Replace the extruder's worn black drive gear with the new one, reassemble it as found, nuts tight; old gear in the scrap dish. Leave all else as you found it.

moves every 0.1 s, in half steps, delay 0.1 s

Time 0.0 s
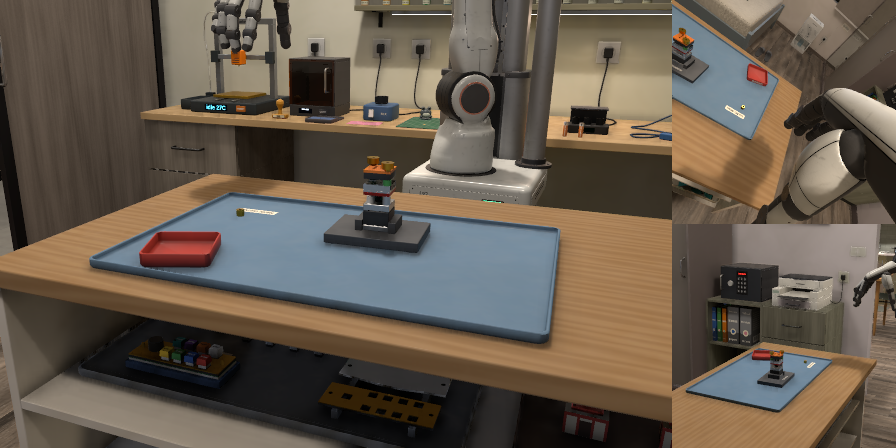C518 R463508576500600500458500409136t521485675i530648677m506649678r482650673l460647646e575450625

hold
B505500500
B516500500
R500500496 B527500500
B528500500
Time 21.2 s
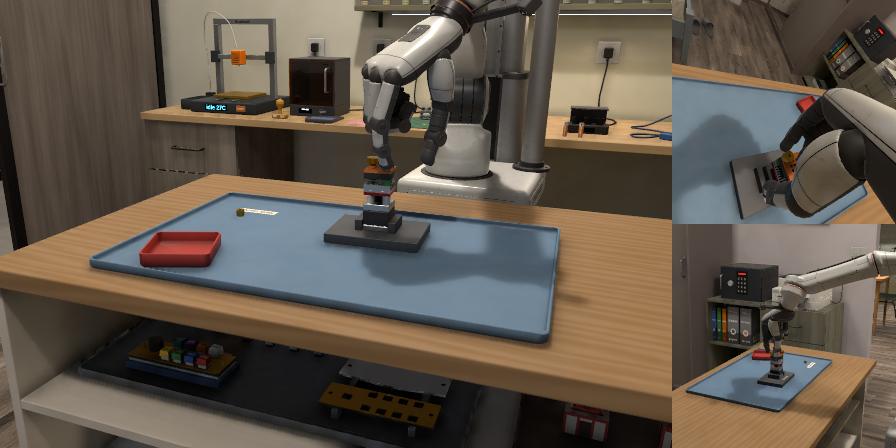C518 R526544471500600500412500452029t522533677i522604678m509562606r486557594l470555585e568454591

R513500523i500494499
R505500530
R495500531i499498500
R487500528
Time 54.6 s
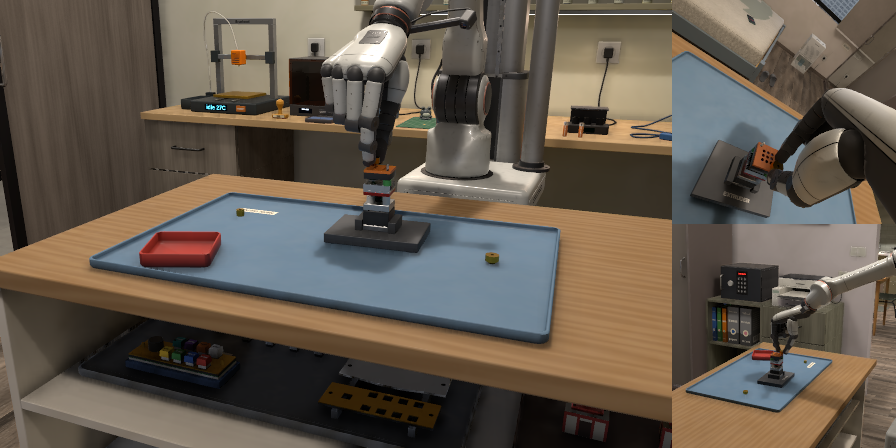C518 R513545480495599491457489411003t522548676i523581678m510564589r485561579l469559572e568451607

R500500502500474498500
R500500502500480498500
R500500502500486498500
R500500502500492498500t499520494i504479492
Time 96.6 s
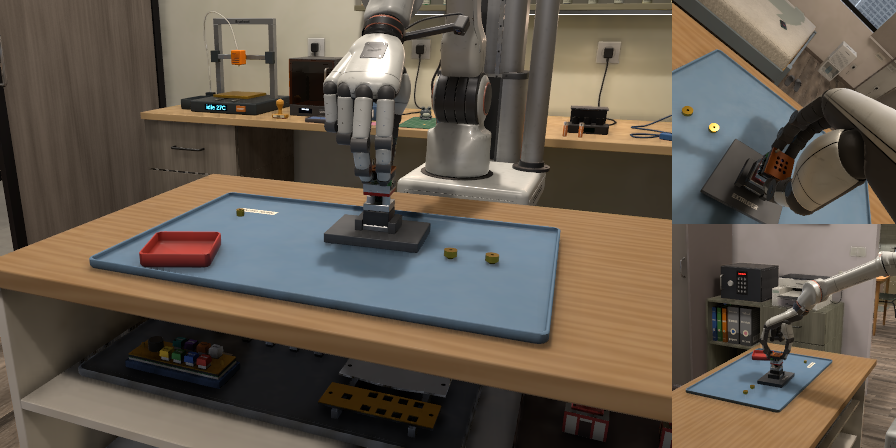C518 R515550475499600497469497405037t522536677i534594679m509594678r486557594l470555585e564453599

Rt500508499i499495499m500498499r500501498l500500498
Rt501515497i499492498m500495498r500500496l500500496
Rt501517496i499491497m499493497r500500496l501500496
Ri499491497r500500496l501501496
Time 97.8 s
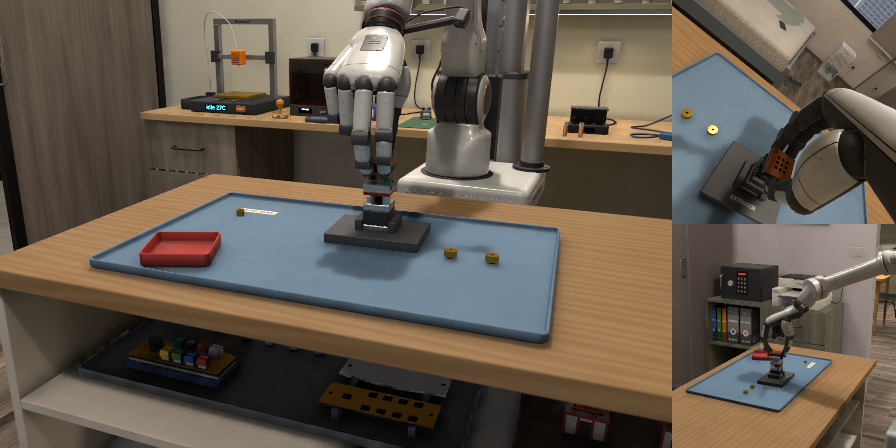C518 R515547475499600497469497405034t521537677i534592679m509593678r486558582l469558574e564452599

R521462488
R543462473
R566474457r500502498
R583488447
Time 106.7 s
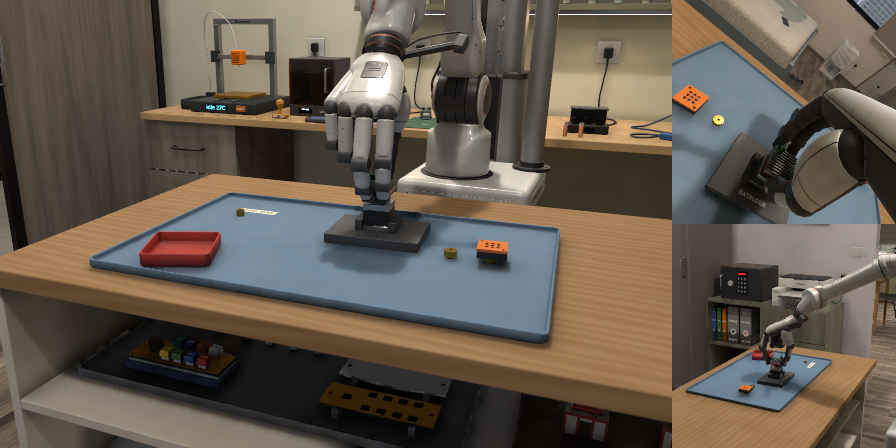C518 R515557475499600498469498405041t521536676i534598678m509598678r486557593l469555584e563453596

Rt500499500i499500500m500501500
Rt501506499i499498499m500498499r500500499l501501499
Rt501512497i499495498m500496498r500500496l501501496
Rt501516496i500493498m500493497
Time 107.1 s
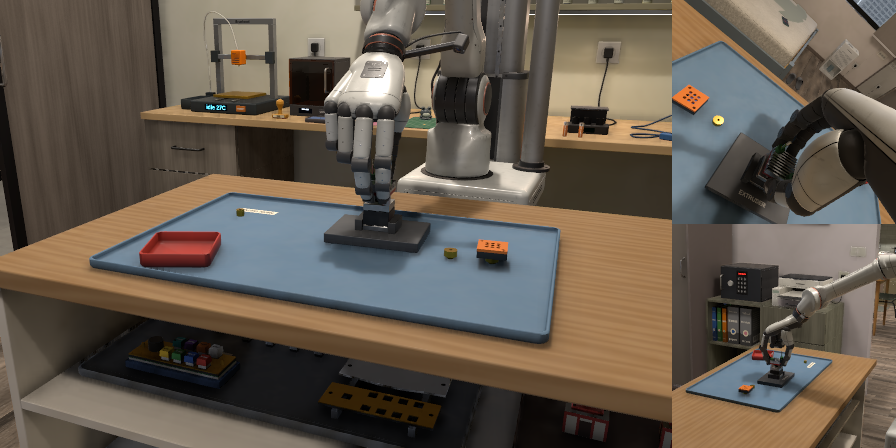C518 R515557475499600498469498405038t521536676i533595678m509595678r486557593l470555584e563453596

Rt501514497r500500496l501501496
Rt501514497i499492499m499493498r500500496l501501497
Rr500500496l501501497
Rr500501496l500501497
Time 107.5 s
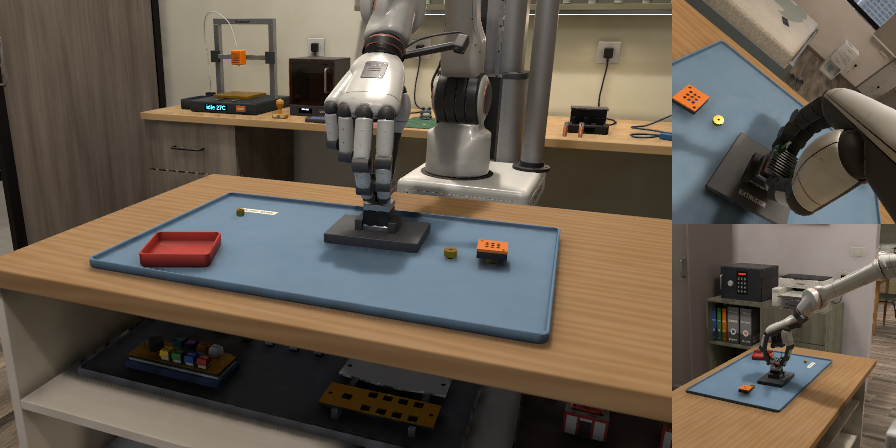C518 R515557475499600498469498405035t521538676i534594678m509594677r486557588l470557579e563453596

Ri499493498r500501496l500501497
R498492502
R498480502r499501496l500501497
R500470502
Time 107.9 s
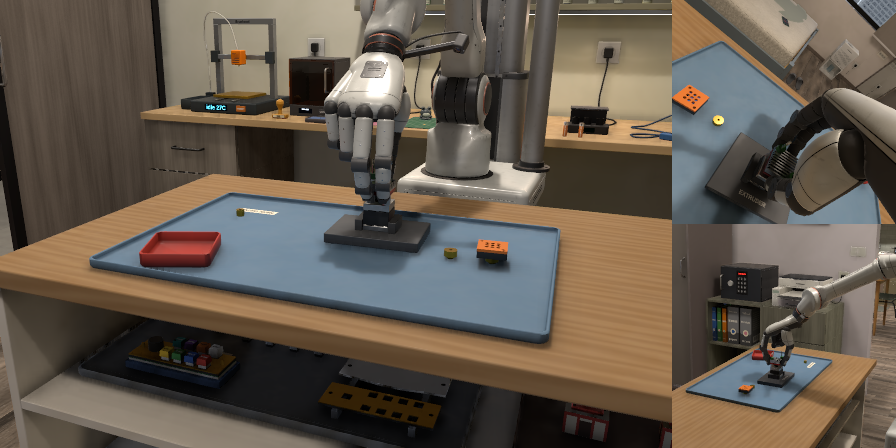C518 R515556475499600498469498405035t521538676i533594678m509594677r486558583l470558575e563453597

R500468502
R500466502r500502499l500501499
R500466502
R500466502
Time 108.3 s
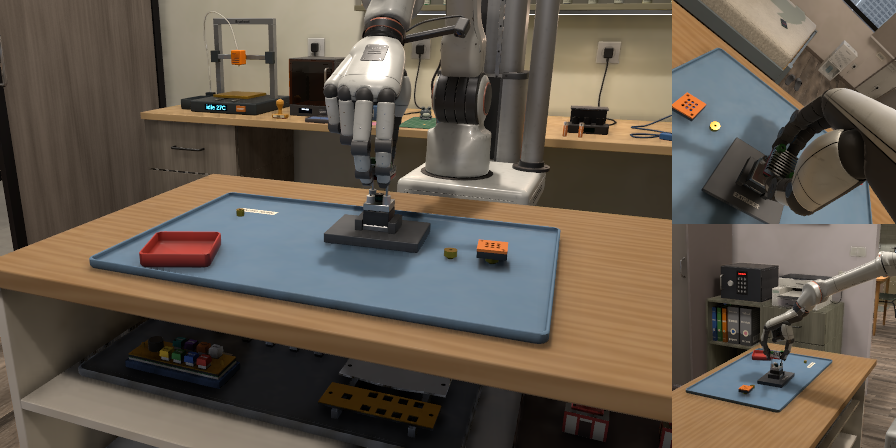C518 R515550475499600498469497405035t521538676i533594678m509594677r486559580l469559573e564453599

R498464500r499502499
R511460491
R535460472500500498500
R555468454
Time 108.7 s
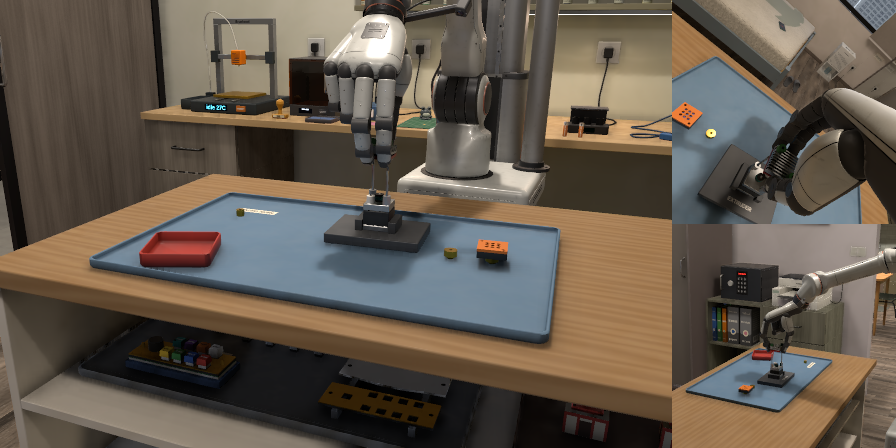C518 R516542475499600498469498405035t521538676i533594678m508594677r485561580l469560572e565452600

R570486440
R574514438
R568544442
R552570456498500500500
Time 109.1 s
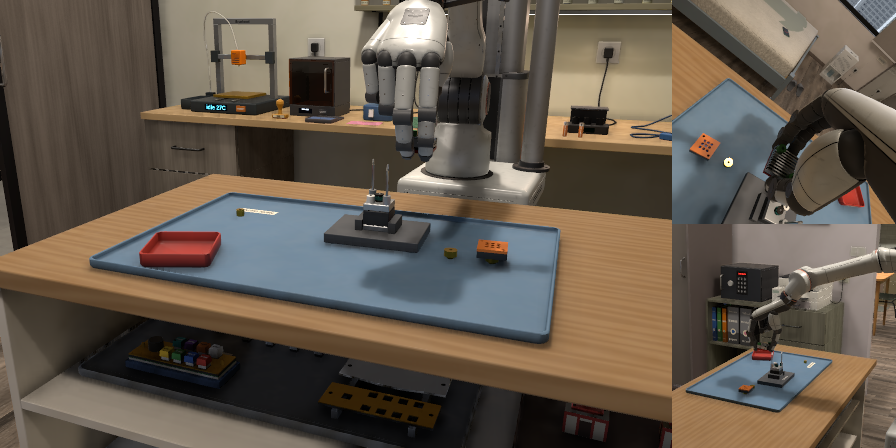C518 R528539464500600498469498405035t521538676i533594678m508594677r485561579l469560572e565454594

R535590472
R521598486
R508592495
R504576500
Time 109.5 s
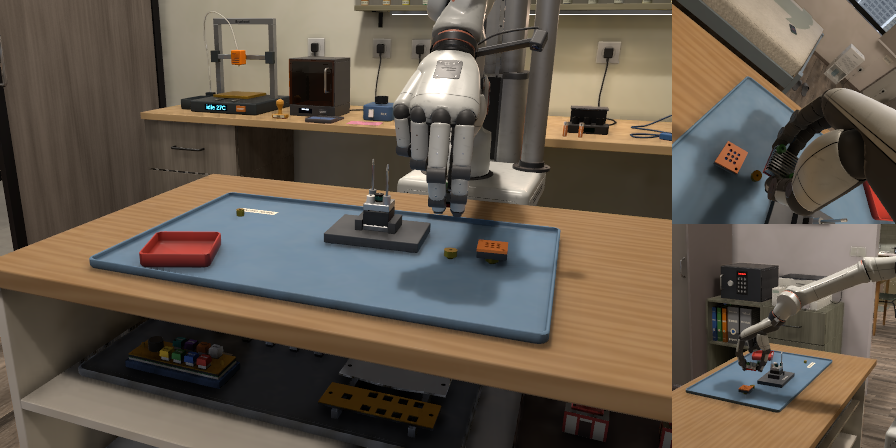C518 R538555455499600499469498405035t521538676i533594678m508594677r485561579l469560572e565457584

R500550502t500514497
R498526504
R498516504
R498510502
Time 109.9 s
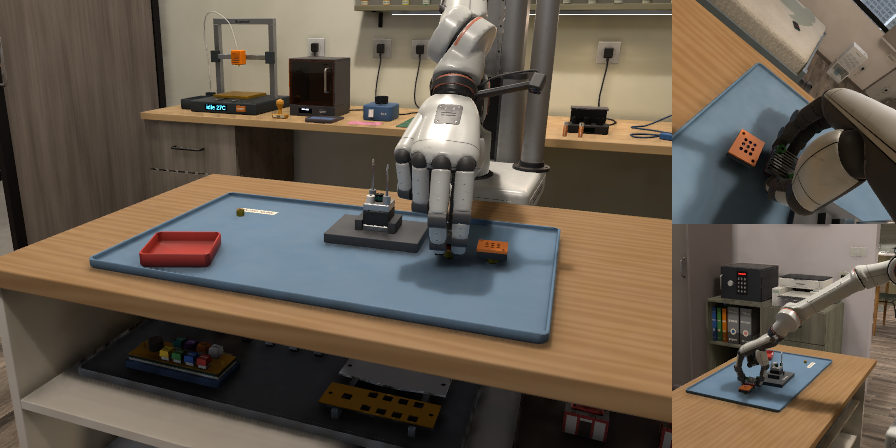C518 R539570454499600498469498405035t521538676i533594678m508594677r485561579l469560572e564459579

hold
hold
hold
hold
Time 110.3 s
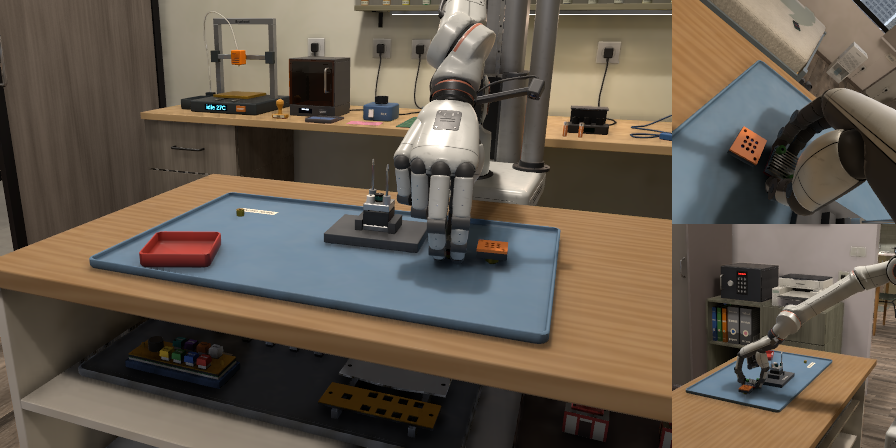C518 R539572454499600498469497405035t520538676i533594678m508594677r485561579l469560572e564459578

hold
R500500502
R500504504
R500498502
hold
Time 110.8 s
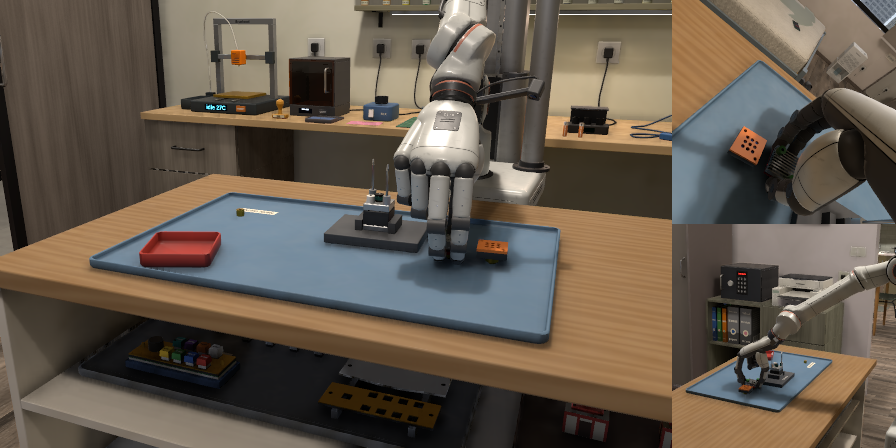C518 R539572454499600497469497405035t520538676i533594678m508594677r485561579l469560572e564459578

hold
hold
hold
hold
Rt501512497i500494498m500495498
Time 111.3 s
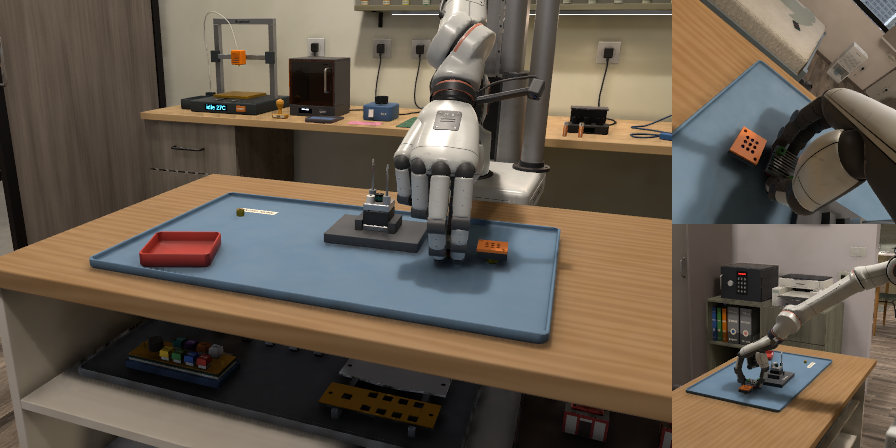C518 R539572454499600498469497405035t520538676i533594678m508594677r485561579l469560572e564459578

Rt500505499i500498499m500498499
Rt500499500i500501500m500501500
Rt500499500m500501500
Rt500498500i500502500m500502500
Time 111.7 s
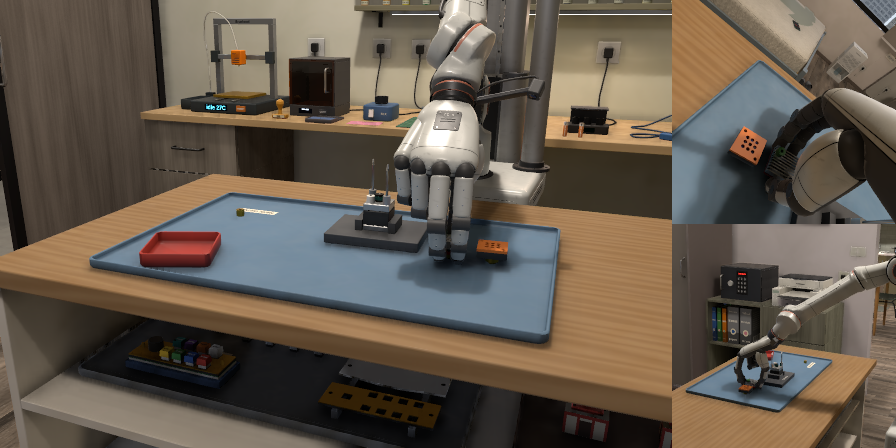C518 R539572454499600498469497405037t520537676i534595678m509596677r485561579l469560572e564459578

Rt500498500i500502500m500502500
Rt500496500i500505500m500504500r500500501l500500501
Rt501494500i500506500m500506500r500500504l500500504
R498496502i500505500r500499506l501497507
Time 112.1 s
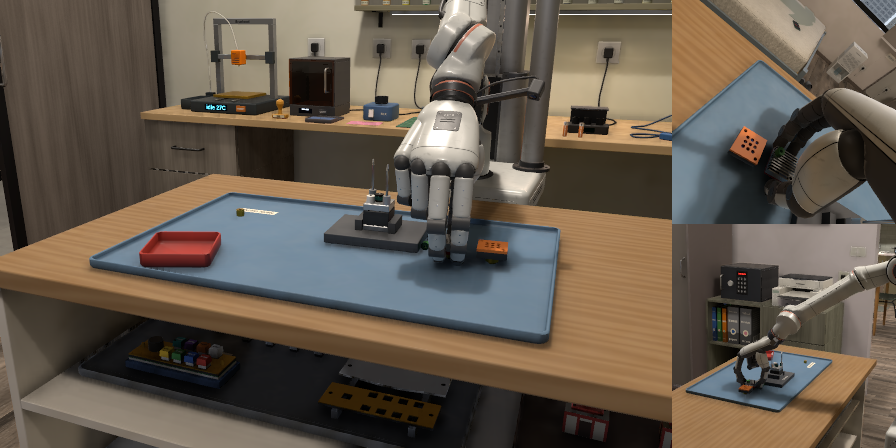C518 R539572454499600498469497405044t520534676i534599678m509599677r485561580l468560573e564459578

Rr500497509l502495506
Rr500499505l501497505
Ri500501500r500500503l501498504
Rr500500503l501500502
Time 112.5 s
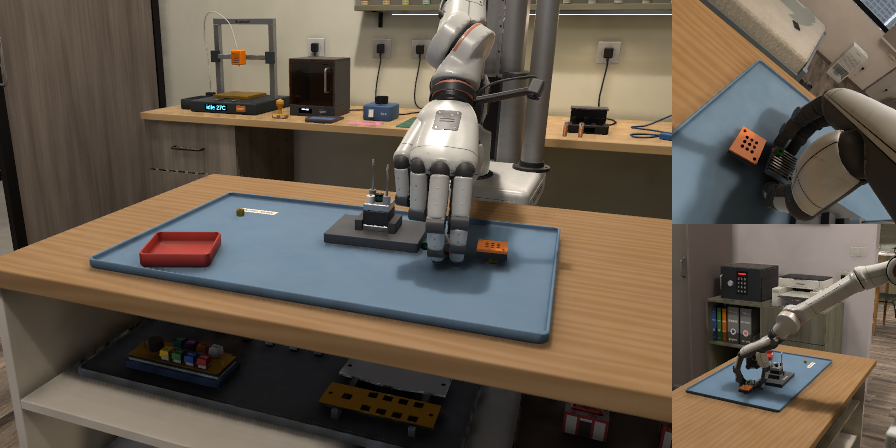C518 R539572454499600498469497405052t521530676i534603678m509603677r486559589l469556581e564459578

Rl501500503
Rr500499502
Rr500499502
hold
R500496504r500499502
R500486504
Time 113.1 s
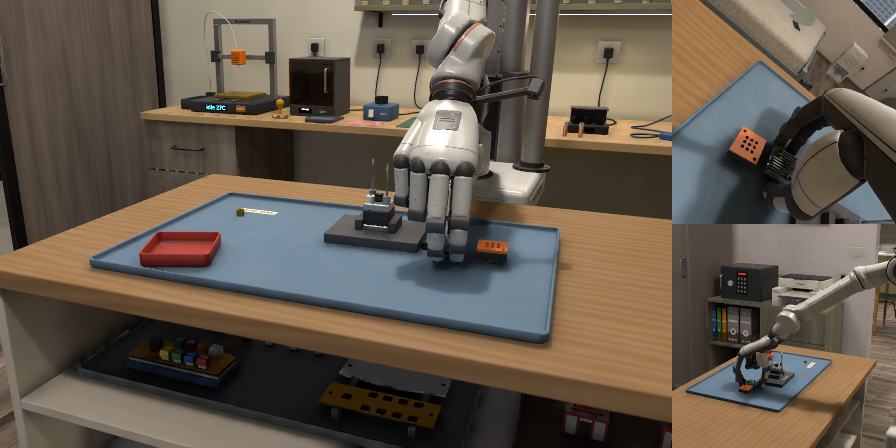C518 R539572454499600498469497405052t521530676i534603678m509603677r486558593l470555584e564459578

R500474502
R500456502
R500440502
R498438502
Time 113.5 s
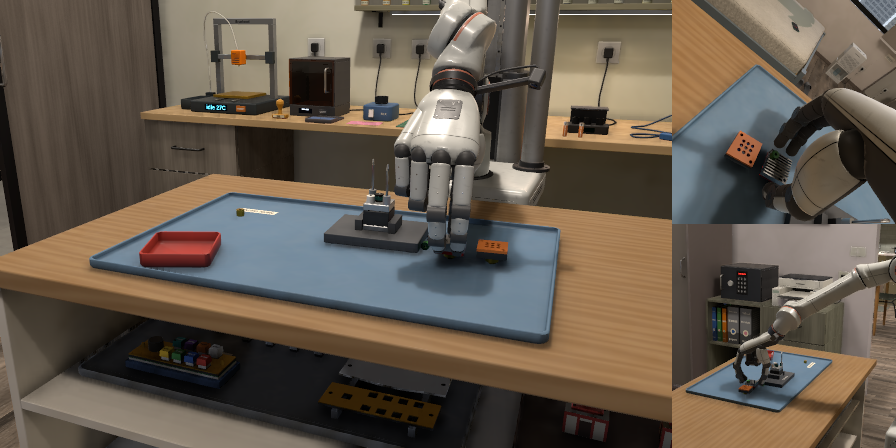C518 R539567454499600497469497405052t521530676i534603678m509603677r486557594l470555584e564458581

R498454502
R500476502
R500490502
hold
